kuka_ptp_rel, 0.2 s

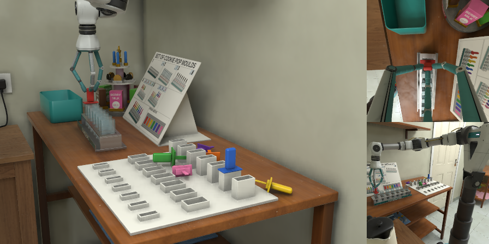R joints 74 32 -77 54 -104 81 -67, 689 -211 145, 6 2 -100, -2 -100 -2, 15, tips 0 -19 198, 16 9 199, -4 2 194. Torso joints 526. Base. Camera -843 -681 419, 97 8 -25, 8 -100 0

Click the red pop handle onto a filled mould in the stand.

PTP_REL {A1 -0.19, A2 -0.33, A3 -0.02, A4 -0.85, A5 -0.01, A6 -0.33, A7 -0.50}
GRIP(15.7)
SET_middle({middle_x -1.0, middle_y 0.5, middle_z 0.9})
